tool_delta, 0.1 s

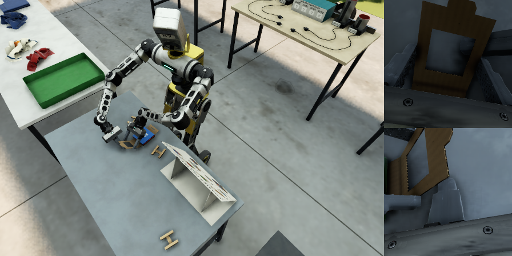R -434 1233 807, 56 67 -49, -65 0 -76, 0. L -383 1207 815, -48 69 -54, -75 -1 66, 79. Base. Camera 1256, 0 79 61, 100 0 0

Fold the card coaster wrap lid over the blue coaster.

R500500500 L501499501500500500531 B500500500
